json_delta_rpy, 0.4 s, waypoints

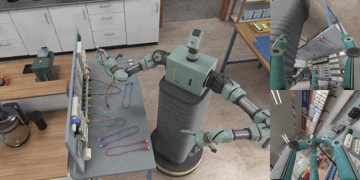R 315 -520 583, -17 -89 41, -11 -40 -91, 6, tips 0 -6 142, 13 3 144, -14 3 144. L 383 230 286, -2 -53 -85, 88 39 -27, 142, tips 0 82 147, 71 -41 147, -71 -41 147. Base. Camera 1083 401 1491, -51 -43 -74, -61 79 -4

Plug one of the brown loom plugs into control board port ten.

{"right": {"position": {"x": -13.6, "y": -48.1, "z": -90.0}, "rotation": {"roll": 9.3, "pitch": 1.8, "yaw": -0.1}, "grip": 0.14, "thumb": {"thumb_x": 0.0, "thumb_y": -1.9, "thumb_z": 1.0}, "index": {"index_x": -36.9, "index_y": -7.1, "index_z": -29.0}, "middle": {"middle_x": 38.0, "middle_y": -7.0, "middle_z": -29.0}}, "left": {"position": {"x": 0.1, "y": 0.7, "z": -1.0}, "rotation": {"roll": 0.1, "pitch": 0.0, "yaw": 0.0}}, "base": {"forward": 0.1, "left": 0.1, "turn_left": 0.0}}
